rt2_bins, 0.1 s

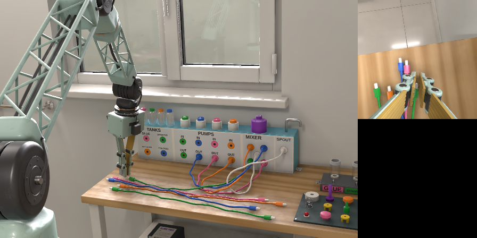R 924 270 38, 3 15 -99, 96 -29 -1, 7. Camera -576 -621 761, 88 38 -29, 38 -92 -6

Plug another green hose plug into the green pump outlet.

0 128 129 125 128 127 127 222
